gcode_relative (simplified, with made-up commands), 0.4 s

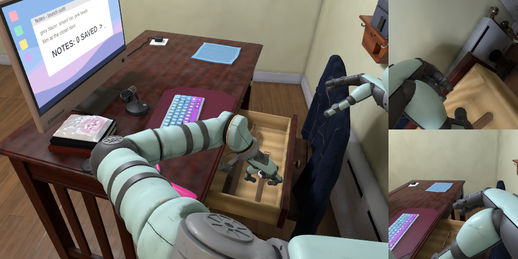R 500 26 392, 24 77 -59, 97 -23 10, 81, tips 13 -10 103, 18 89 104, 3 90 105. L 519 123 101, 14 -1 -99, 11 99 0, 18, tips 14 -18 90, 14 -61 92, 5 -37 63. Camera -53 237 718, 78 10 -62, 13 -99 1

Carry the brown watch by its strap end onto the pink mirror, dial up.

T1 G91 G1 X0.3 Y0.0 Z-0.2
T2 G91 G1 X34.5 Y-6.8 Z-69.4 A0.5 B6.9 C-4.4 S18.3
